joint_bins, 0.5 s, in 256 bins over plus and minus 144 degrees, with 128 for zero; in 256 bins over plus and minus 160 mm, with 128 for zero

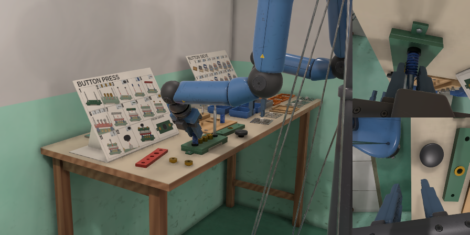R joints -4 -17 115 0 -98 80, 330 -200 96, 0 0 -100, 97 24 0, 35. L joints 7 -4 89 40 -88 84, 411 110 69, 4 -64 -77, 100 6 0, 24. Torso joints 805. Base. Camera -460 1310 502, 60 -76 -25, -78 -62 0

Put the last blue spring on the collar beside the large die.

130 130 126 130 127 127 116 129 128 130 128 126 128 82 128 128 128 128
